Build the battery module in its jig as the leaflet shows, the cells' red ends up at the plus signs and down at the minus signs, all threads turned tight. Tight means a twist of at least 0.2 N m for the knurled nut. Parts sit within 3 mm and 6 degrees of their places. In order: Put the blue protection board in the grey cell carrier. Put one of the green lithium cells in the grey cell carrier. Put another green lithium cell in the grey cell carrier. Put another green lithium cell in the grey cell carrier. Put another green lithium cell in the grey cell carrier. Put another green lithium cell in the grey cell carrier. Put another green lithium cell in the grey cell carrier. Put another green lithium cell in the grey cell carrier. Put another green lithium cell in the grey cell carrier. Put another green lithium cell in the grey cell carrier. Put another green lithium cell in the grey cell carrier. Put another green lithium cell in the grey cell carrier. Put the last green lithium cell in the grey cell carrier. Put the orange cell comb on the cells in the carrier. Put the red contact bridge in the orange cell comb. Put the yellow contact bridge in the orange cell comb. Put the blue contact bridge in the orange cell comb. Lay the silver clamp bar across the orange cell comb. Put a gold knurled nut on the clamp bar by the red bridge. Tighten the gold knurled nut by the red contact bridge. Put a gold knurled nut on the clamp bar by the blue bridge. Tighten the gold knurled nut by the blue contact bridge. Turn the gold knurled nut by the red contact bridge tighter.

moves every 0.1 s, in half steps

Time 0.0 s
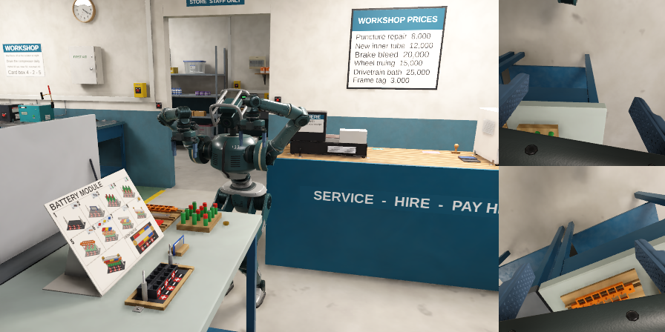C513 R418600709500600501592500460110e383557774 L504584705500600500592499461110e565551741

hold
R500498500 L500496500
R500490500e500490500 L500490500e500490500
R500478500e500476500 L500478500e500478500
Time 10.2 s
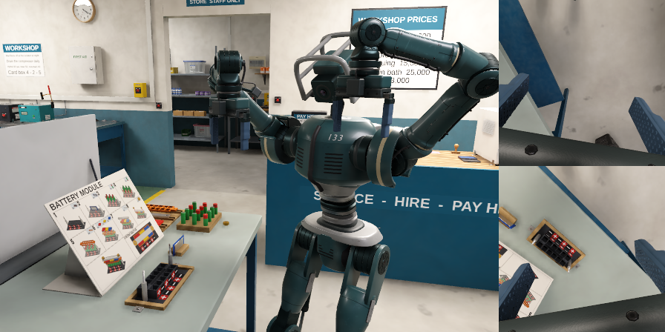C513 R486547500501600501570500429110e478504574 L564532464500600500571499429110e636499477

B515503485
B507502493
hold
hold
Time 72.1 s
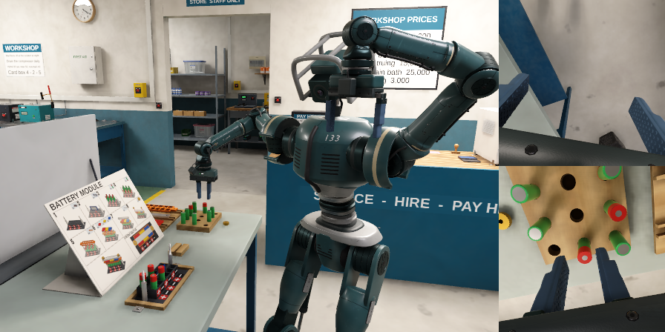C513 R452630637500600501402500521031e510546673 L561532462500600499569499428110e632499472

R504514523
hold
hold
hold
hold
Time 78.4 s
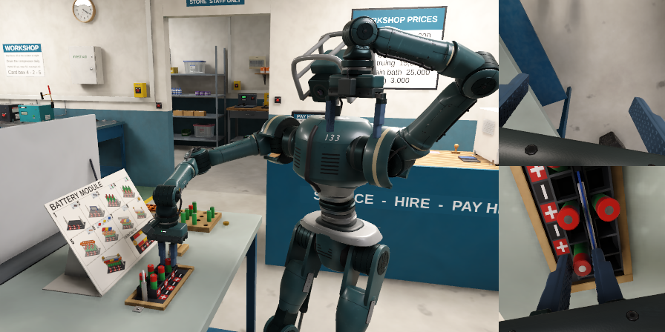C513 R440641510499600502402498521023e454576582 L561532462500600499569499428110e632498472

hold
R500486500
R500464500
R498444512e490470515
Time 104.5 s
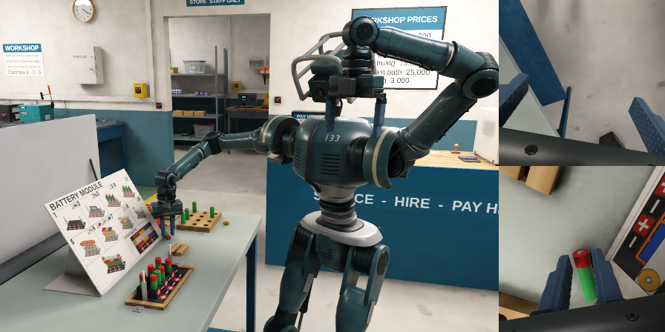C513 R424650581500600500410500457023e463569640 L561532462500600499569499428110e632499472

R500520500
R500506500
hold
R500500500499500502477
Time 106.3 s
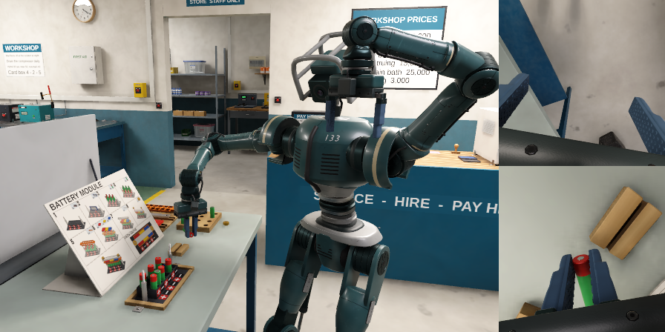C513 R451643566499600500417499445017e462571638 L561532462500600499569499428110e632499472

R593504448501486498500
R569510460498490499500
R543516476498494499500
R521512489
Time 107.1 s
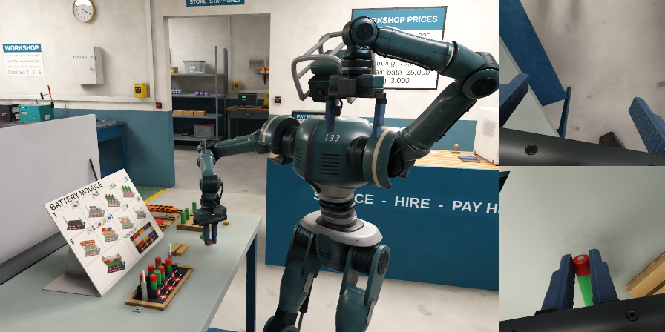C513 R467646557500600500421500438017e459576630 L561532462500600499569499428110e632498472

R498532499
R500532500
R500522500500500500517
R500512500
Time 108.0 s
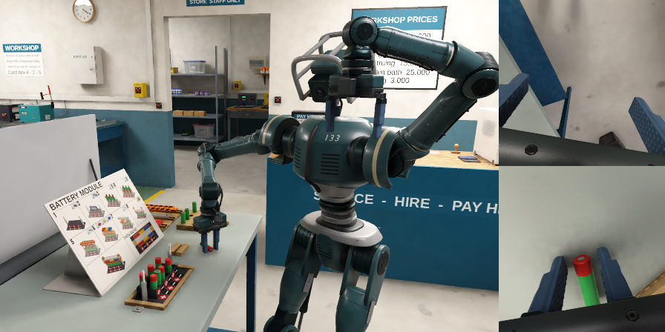C513 R467652557500600500421500438034e459579629 L561532462500600499569499428110e632498472

R490494515470500473500
R485492522456500464500
R482492523449500459500
R479492522449502461500
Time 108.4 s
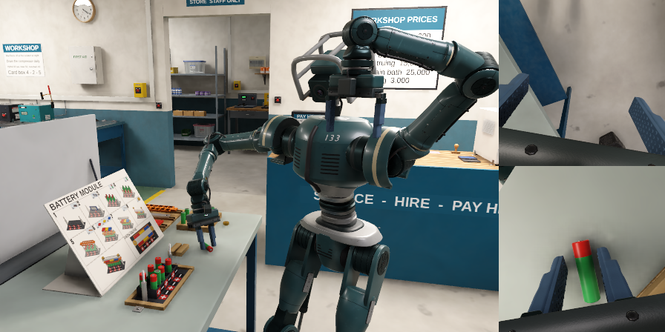C513 R465651561524593472422502438034e465569644 L561532462500600499569499428110e632498472

R479496522450502464500
R482498519455500468500
R485500518458500469466
R489498511470500478500
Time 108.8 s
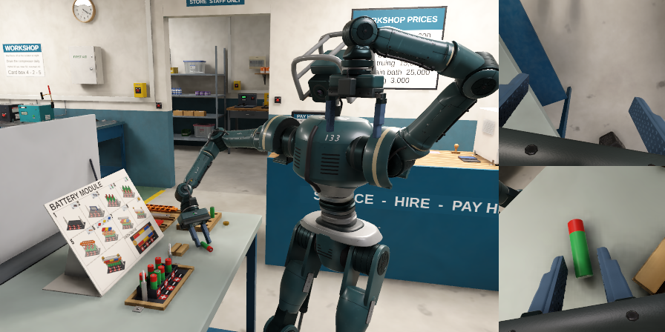C513 R460651566544570444421501439033e468567648 L561532462500600499569499428110e632498472

R497498503485500490500
R501498498
hold
hold
hold
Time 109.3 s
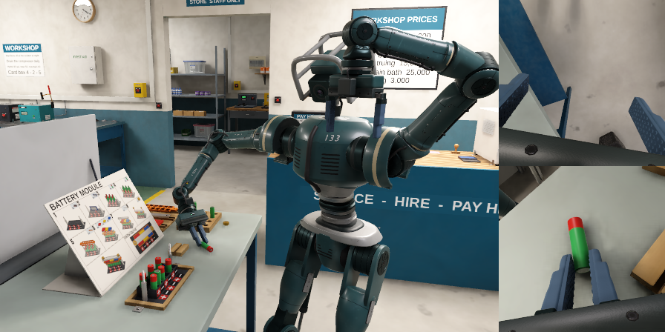C513 R460650566547564439421500439017e468568647 L561532462500600499569499428110e632498472

hold
R503478499
R502458494505498504500
R501454481523490518500
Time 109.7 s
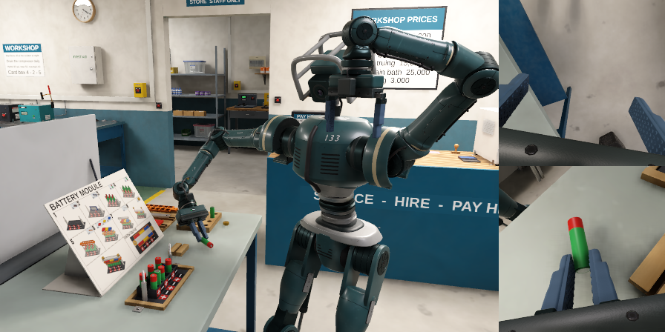C513 R460645565546567442422500438017e468566648 L561532462500600499569499428110e632498472

R501462468539482532500
R495474462549480545500
R493486463552482550500
R488490459553480557500
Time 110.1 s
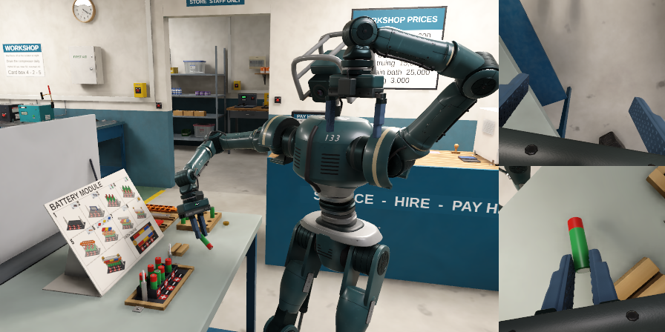C513 R460640557526594478432501427017e464569642 L561532462500600499569499428110e632498472

R484488458554478561500
R482486452553478568500
R482486452550478571500
R485486449546478571500e475530347
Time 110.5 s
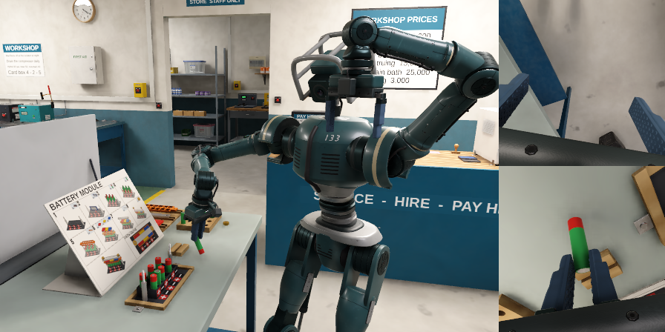C513 R456637547477596515446500416017e455579616 L561532462500600499569499428110e632498472

R488486446544478570500e479492342
R490494453532482555500e490476370
R493502463519488535500e500478410
R497508480509494516500e502486451
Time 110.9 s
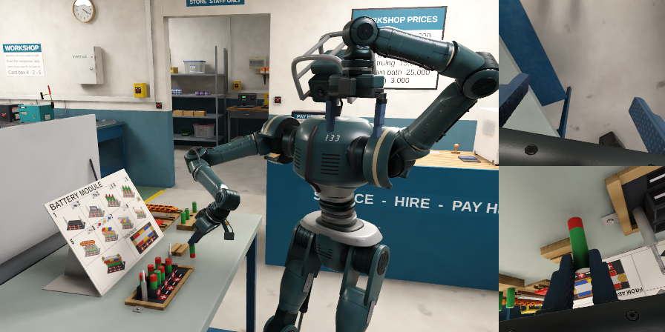C513 R454636537443577528456500410017e453577589 L561532462500600499569499428110e632498472

Re500494483
R500502500
hold
hold
hold
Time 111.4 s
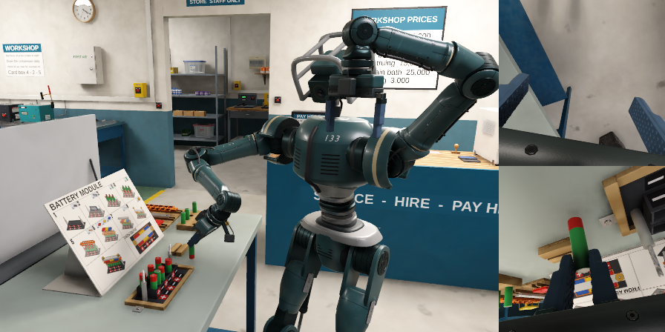C513 R454636537442576529456500410017e453576587 L561532462500600499569499428110e632499472

R500512500
R498522499497500501500e501500498
R498522499e500494496
R498514499498500499514e498488495
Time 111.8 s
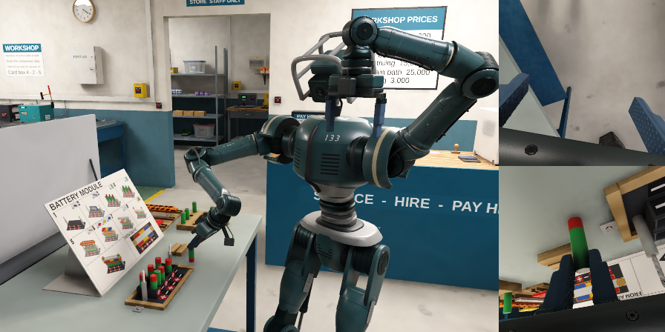C513 R454640537442576528456499410017e453576586 L561532462500600499569499428110e632498472

Re499494497
R500502500500500500500
hold
hold
hold
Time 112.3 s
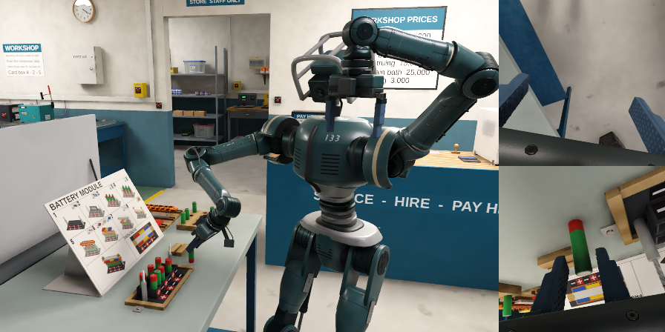C513 R454641537442577528456499410031e453575586 L561532462500600499569499428110e632499472

R499502502491500479500
R497504501480500456500
R495502502473502442500
R497502503471502437500
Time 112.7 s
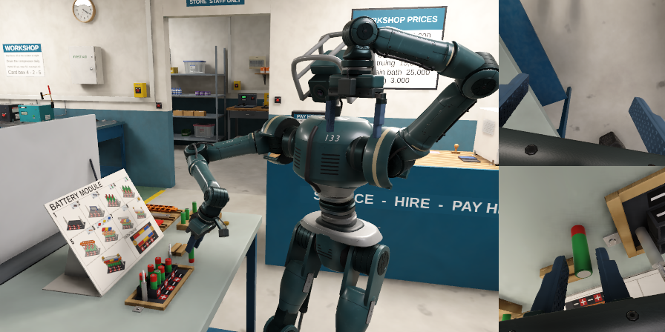C513 R453641538465592518455500411031e451573597 L561532462500600499569499428110e632499472

R497502501472500440500
R498502499475500448469
R498500499486500469500
hold
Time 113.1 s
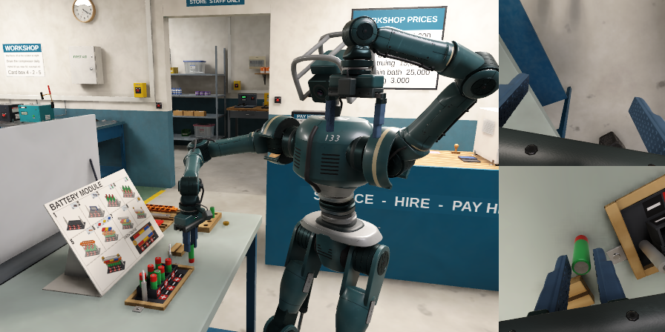C513 R453642538500600502455501411021e452572610 L561532462500600499569499428110e632499472

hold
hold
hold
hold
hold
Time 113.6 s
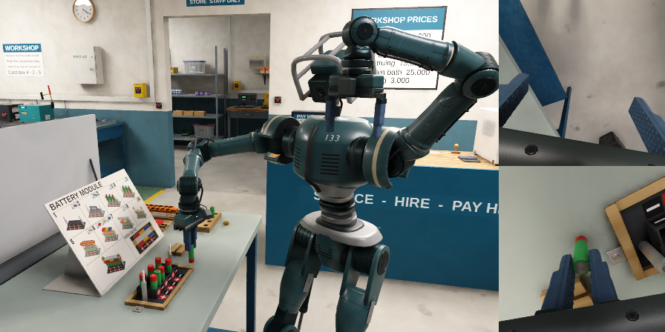C513 R453641538500600502455502411017e452572610 L561532462500600499569499428110e632499472

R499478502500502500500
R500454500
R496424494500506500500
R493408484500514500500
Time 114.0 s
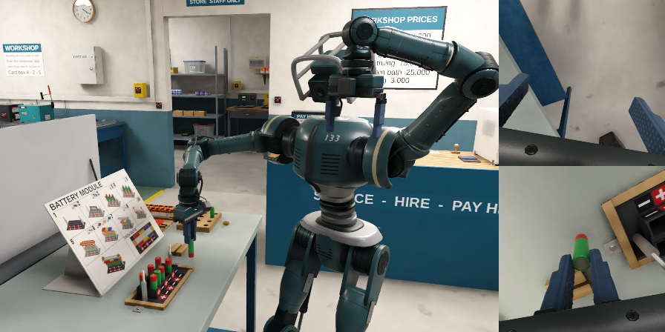C513 R452632537500600502453502412018e451569611 L561532462500600499569499428110e632499472

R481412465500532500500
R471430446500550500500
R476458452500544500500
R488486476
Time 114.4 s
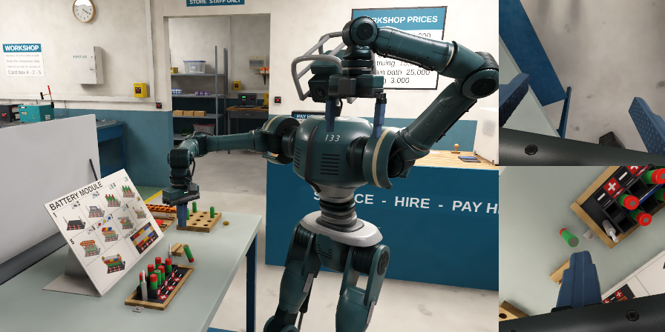C513 R448617528500600501430501428000e450564603 L561532462500600499569499428110e632499472

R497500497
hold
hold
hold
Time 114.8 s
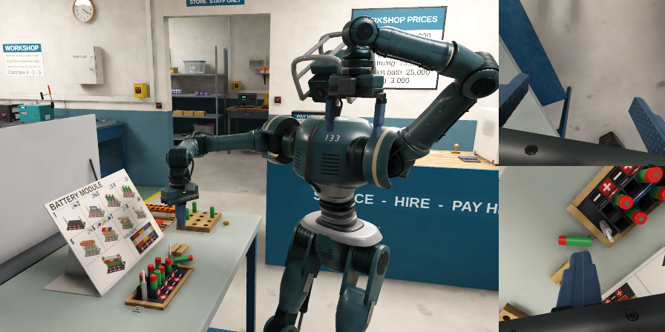C513 R447617528500600501429501429000e450564602 L561532462500600499569499428110e632499472

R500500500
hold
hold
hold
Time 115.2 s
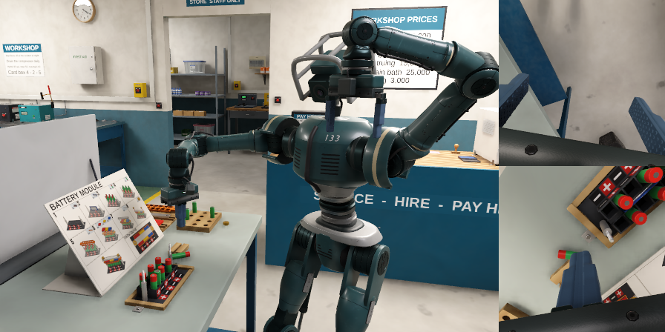C513 R447617528500600501429501429000e450564602 L561532462500600499569499428110e632499472

hold
R493508506495488496526
R486518514491472490500
R479524520486450480500
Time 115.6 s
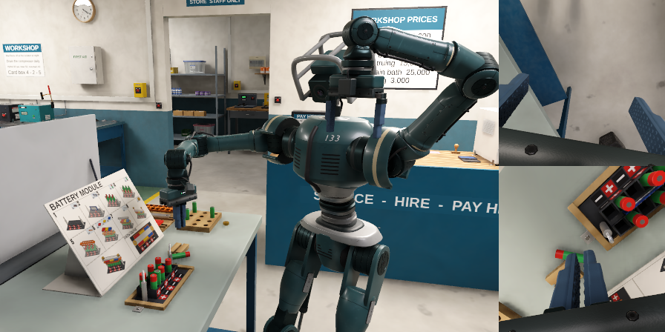C513 R446619529504600498436501423011e450565605 L561532462500600499569499428110e632499472

R479526522483434472500
R479530526485426466500
R480532529488422463500
R482536530494422461500
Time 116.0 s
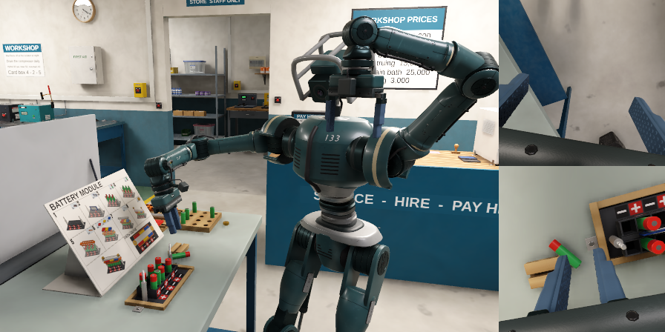C513 R442625535530595496483502401026e451569607 L561532462500600499569499428110e632499472

R481542531497424463500
R484552530502430467500
R486560527506440472500
R490556515506462483500
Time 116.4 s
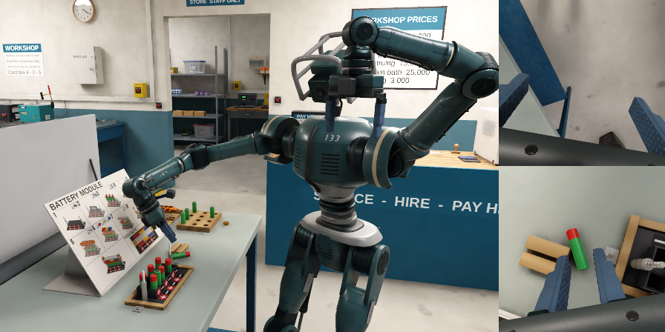C513 R438636541551584518534500406026e452575592 L561532462500600499569499428110e632499472

R495546509502482494500
R499526504
hold
R498500499502500501500
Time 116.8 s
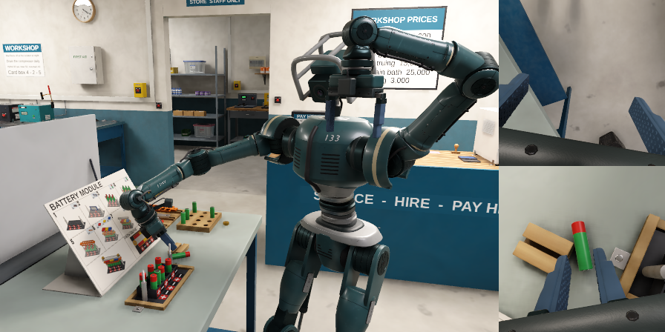C513 R438642542552583523541499409026e453578588 L561532462500600499569499428110e632499472

hold
R500500500
R500504500
R499518502500502500500
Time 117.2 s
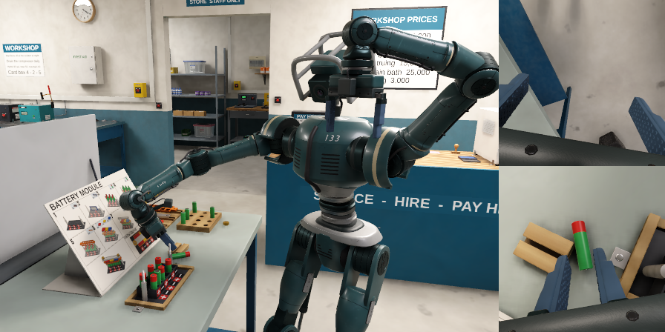C513 R437642542552582523541500409026e453578587 L561532462500600499569499428110e632499472

R499534502
R500540500500502500500
R500536500
R500522500
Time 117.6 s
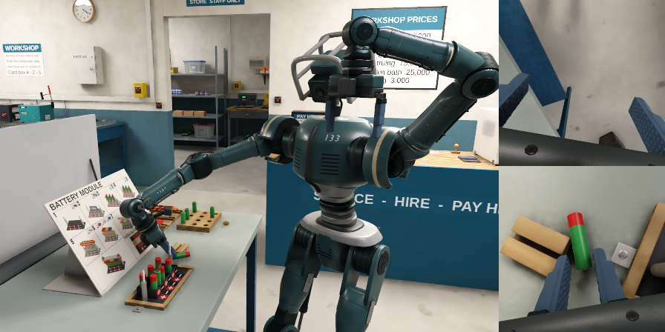C513 R438649543552582523540500408026e454581585 L561532462500600499569499428110e632499472

hold
hold
R500500500500500500474
hold
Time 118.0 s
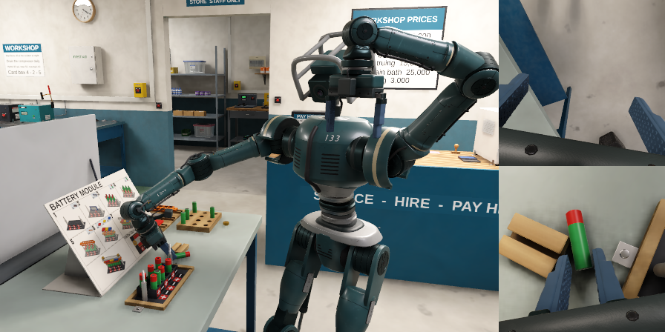C513 R437651543552582523540500408020e455582585 L561532462500600499569499428110e632499472

hold
hold
hold
hold
R500478500499500502500
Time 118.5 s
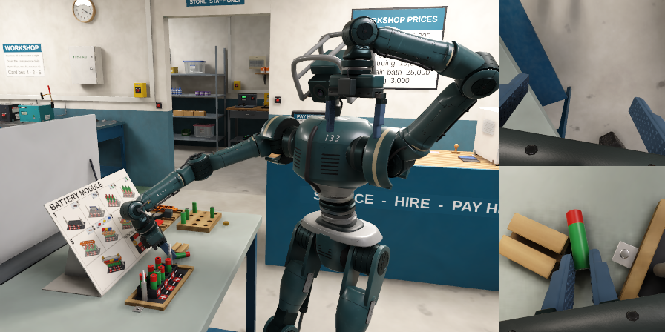C513 R438650543552582523540500408017e455582585 L561532462500600499569499428110e632499472

R498460499498502506500
R497462497492510521500
R500472494486518535500
R498478493483526549500
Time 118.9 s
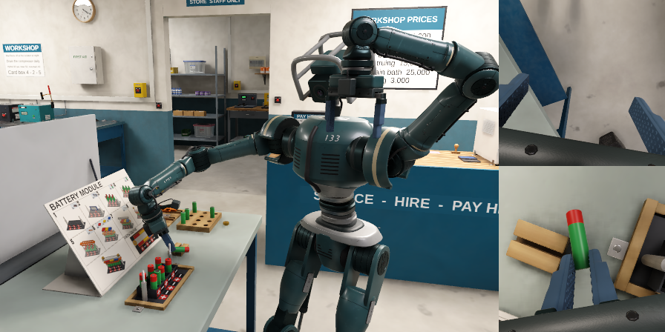C513 R437643542536592513531501405017e452577597 L561532462500600499569499428110e632499472

R498482493483530562500
R498484493485534573500
R498484495490536577500
R497482497493538581500
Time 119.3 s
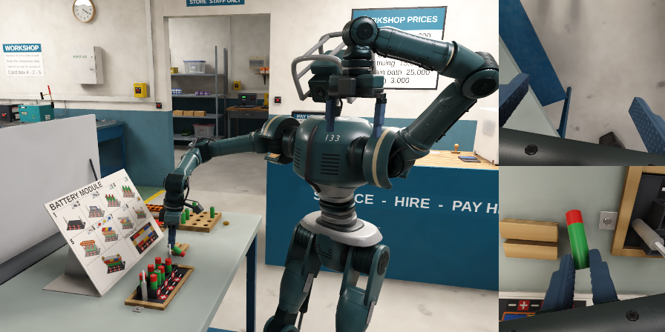C513 R436640541483599501505502400017e452572613 L561532462500600499569499428110e632499472

R498482499498538583500
R499480502505538583500
R501480503510536579500e495522417
R503484503512532569500e496508404
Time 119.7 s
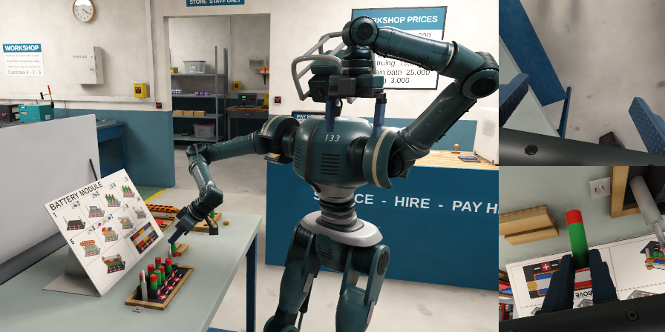C513 R436636541433572516478502402017e452575604 L561532462500600499569499428110e632499472

R503494503509524549500e500500416
R501504503506514528500
hold
R502502501501502503500e500496489
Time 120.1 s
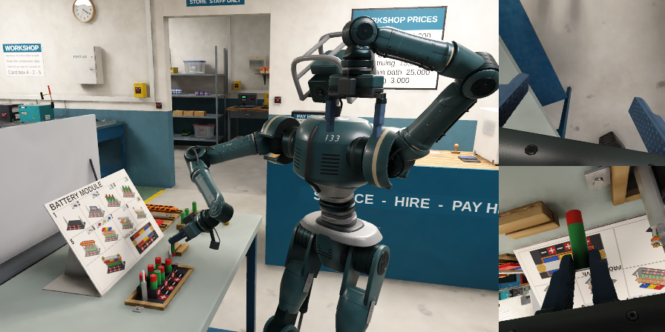C513 R437636542422558525469501405017e452576592 L561532462500600499569499428110e632499472

hold
R500500500
R499504502
R499512502501500498500
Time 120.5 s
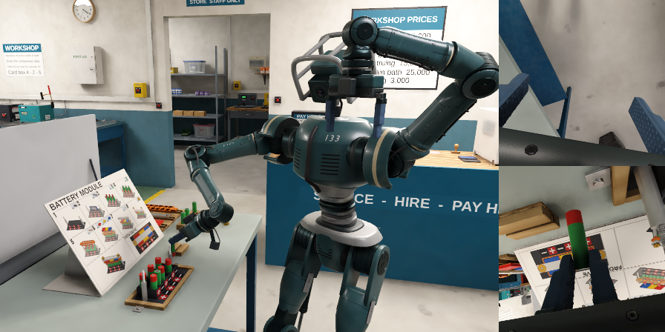C513 R437636542422558526469501405017e452575591 L561532462500600499569499428110e632499472

R500520500e500498494
R500520500e500494489
R500514500500500500514e499494491
R500506500
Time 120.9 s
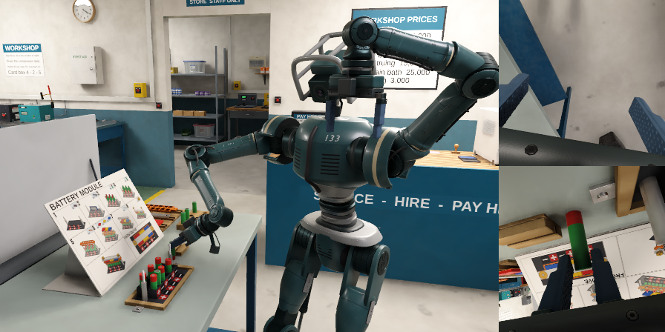C513 R437640542423558526469501405026e452575589 L561532462500600499569499428110e632499472

hold
hold
hold
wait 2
R500502500493500480500e493474519
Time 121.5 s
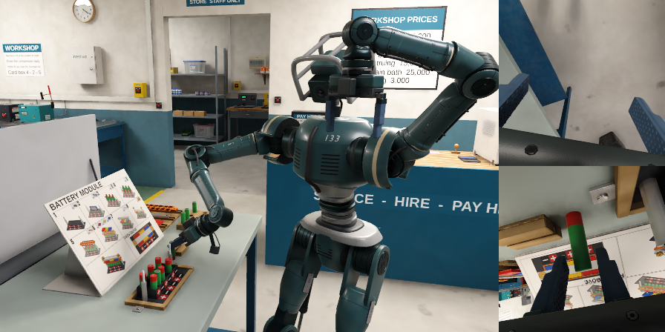C513 R437640542423558526469501405031e452575589 L561532462500600499569499428110e632499472

R500504500486500458500
R498502499482500442500
R500504500479500432500
R500502500476500429500
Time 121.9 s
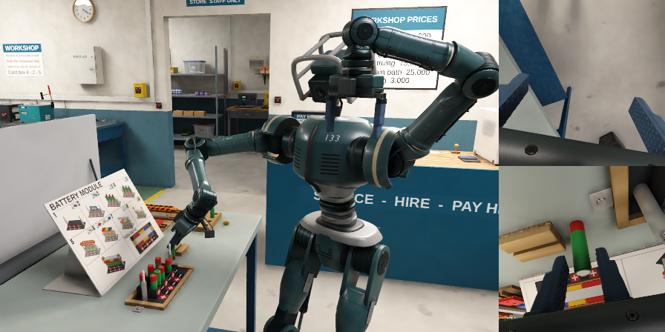C513 R437641542452586517469502405031e450568602 L561532462500600499569499428110e632499472

R500502500478500429500
R500500500479500436500
R501500498483500449469
R500500500490500470500
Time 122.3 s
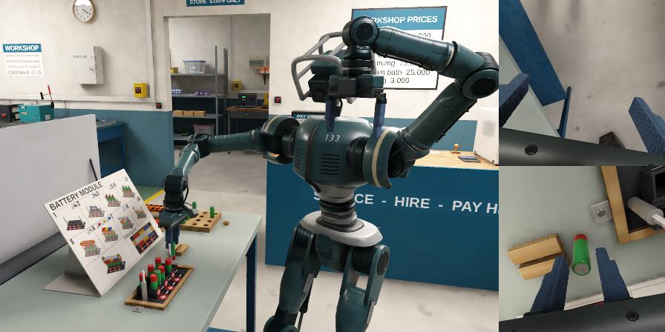C513 R437641542496600503469501405028e451567612 L561532462500600499569499428110e632499472

hold
R502500501
hold
hold
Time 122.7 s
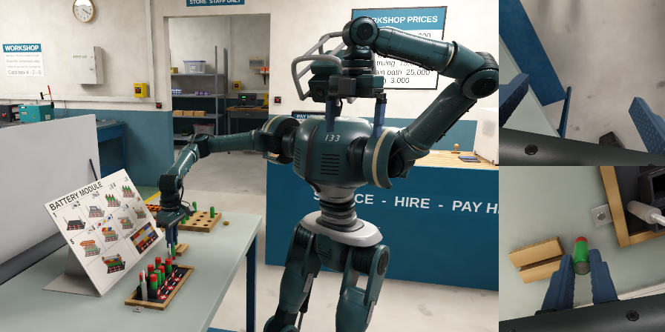C513 R437641542500600501469501405017e451567612 L561532462500600499569499428110e632499472

hold
R499476497500502500500
R499452491500506500500
R495434468500526500500
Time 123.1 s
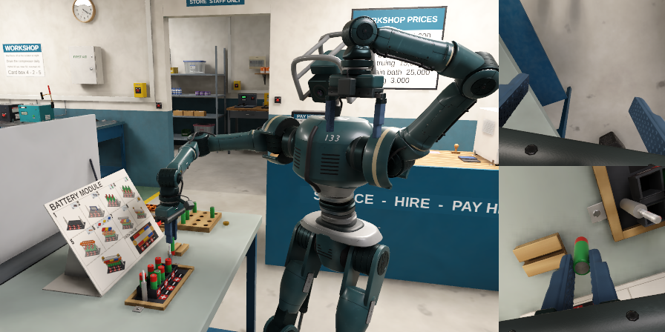C513 R436635540500600501465501406017e451565612 L561532462500600499569499428110e632499472

R492432443500548500500
R487442427500566500500
R487456418500576500500
R487470416500580500500
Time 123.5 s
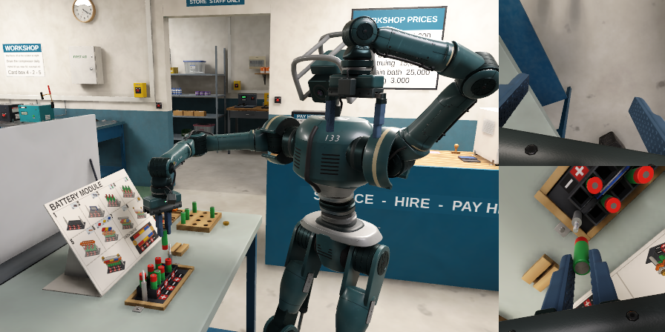C513 R434623524501600501424501434017e450563599 L561532462500600499569499428110e632499472

R486474413499582502500
R484482413499582502500
R484486413499582502500
R485494411500580500500
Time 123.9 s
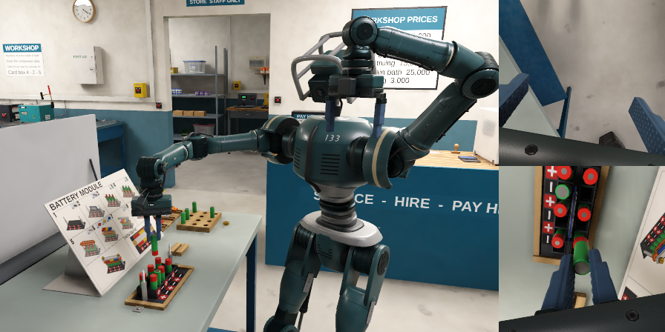C513 R430619505500600502401501490017e452562579 L561532462500600499569499428110e632499472

R485502415500572500500
R489516438499548502500
R493526463499524502500
R496522483499510502500
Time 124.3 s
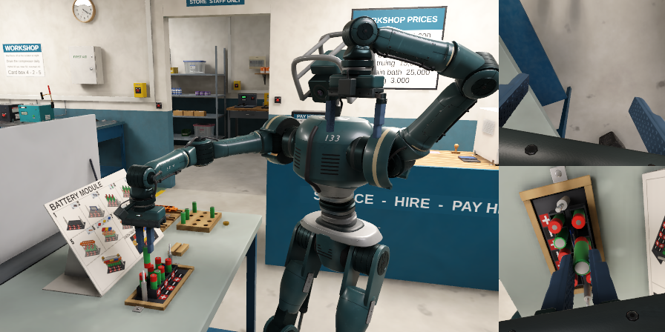C513 R429623494501600502402500521017e459563561 L561532462500600499569499428110e632499472

hold
hold
hold
R500526500
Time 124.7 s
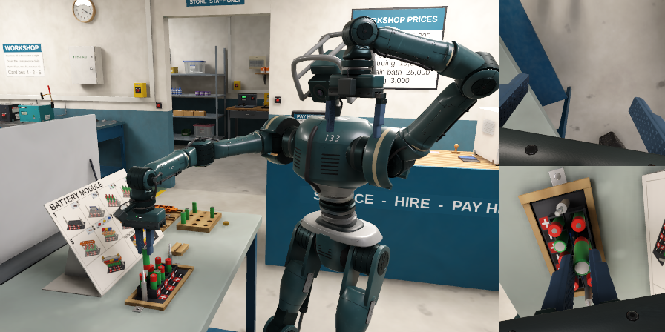C513 R429624493500600501402500521017e459563561 L561532462500600499569499428110e632499472

R497552501
R499566502501498503500
R500560500
R500550500500500500500
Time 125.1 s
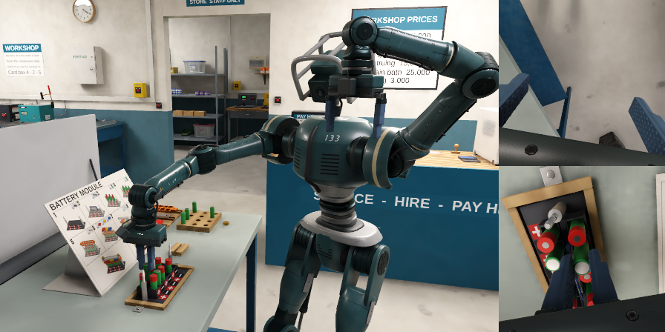C513 R428637494499600502402499521017e461569559 L561532462500600499569499428110e632499472

R500534500
R500516500
hold
hold
R500502500500500500510
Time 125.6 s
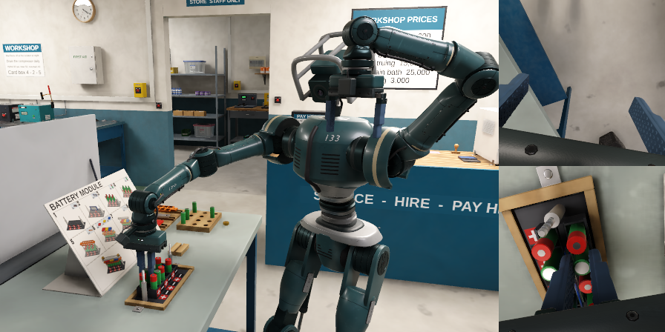C513 R428640493499600502402499521017e462571559 L561532462500600499569499428110e632499472

R500502500500500500506
hold
hold
R500488500
